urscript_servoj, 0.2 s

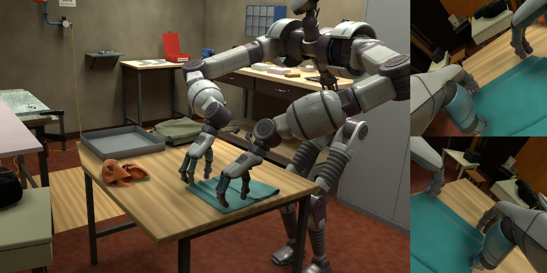R joints 100 21 -95 93 36 -66 74, 773 100 762, 1 0 -100, 98 19 1, 64, tips 21 15 154, 30 100 155, 6 100 154. L joints 116 56 -118 105 37 -45 79, 752 293 755, 1 -1 -100, -100 -1 -1, 65, tips 21 -15 153, 30 -100 155, 6 -101 154. Torso joints 421. Base. Camera 1522 1250 1372, -53 -79 -31, -83 55 3
servoj([1.7502, 0.3650, -1.6587, 1.6183, 0.6208, -1.1476, 1.2995]) # right
rq_move(117) # right
set_thumb([0.021, 0.015, 0.154]) # right
set_index([0.030, 0.100, 0.155]) # right
set_middle([0.006, 0.100, 0.154]) # right
servoj([2.0253, 0.9858, -2.0569, 1.8307, 0.6542, -0.7774, 1.3732]) # left
rq_move(116) # left
set_thumb([0.021, -0.015, 0.153]) # left
set_index([0.030, -0.100, 0.155]) # left
set_middle([0.006, -0.101, 0.154]) # left
set_torso([0.421])
set_base([0.000, 0.000, 0.0000])

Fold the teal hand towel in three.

servoj([1.7501, 0.3610, -1.6564, 1.6059, 0.6234, -1.1422, 1.2925]) # right
set_middle([0.006, 0.101, 0.154]) # right
servoj([2.0261, 0.9828, -2.0554, 1.8259, 0.6593, -0.7763, 1.3696]) # left
rq_move(117) # left
set_index([0.030, -0.101, 0.155]) # left
set_middle([0.006, -0.100, 0.154]) # left
set_base([0.000, 0.000, 0.0001])
